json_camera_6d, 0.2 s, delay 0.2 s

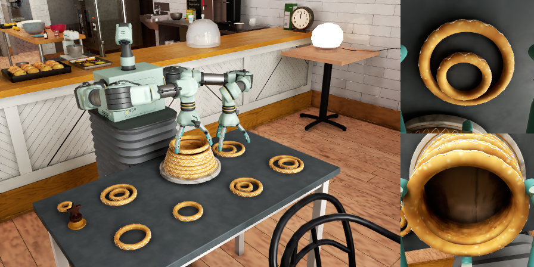R -45 40 1516, 3 92 39, -100 -1 8, 142, tips 0 -86 143, 73 42 144, -75 42 143. L 132 39 1707, 3 92 39, 100 -3 0, 142, tips 0 90 142, 78 -45 142, -78 -45 142. Base. Camera 759, -3 -92 -40
{"right": {"position": [-0.045, 0.040, 1.516], "rotation": [-0.081, 0.395, -0.915, -0.996, -0.008, 0.085], "gripper": 0.142, "thumb": [0.000, -0.086, 0.143], "index": [0.073, 0.042, 0.144], "middle": [-0.075, 0.042, 0.143]}, "left": {"position": [0.132, 0.039, 1.707], "rotation": [-0.007, -0.392, 0.920, 1.000, -0.026, -0.004], "gripper": 0.142, "thumb": [0.000, 0.090, 0.142], "index": [0.078, -0.045, 0.142], "middle": [-0.078, -0.045, 0.142]}, "base": [0.000, 0.000, 0.000]}

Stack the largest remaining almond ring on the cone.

{"right": {"position": [-0.044, 0.046, 1.516], "rotation": [-0.081, 0.395, -0.915, -0.996, -0.008, 0.085], "gripper": 0.142, "thumb": [0.000, -0.088, 0.143], "index": [0.075, 0.042, 0.144], "middle": [-0.076, 0.043, 0.143]}, "left": {"position": [0.133, 0.064, 1.719], "rotation": [-0.016, -0.400, 0.916, 0.999, -0.037, 0.001], "gripper": 0.142, "thumb": [0.000, 0.086, 0.144], "index": [0.076, -0.044, 0.143], "middle": [-0.076, -0.043, 0.143]}, "base": [0.000, 0.000, 0.000]}
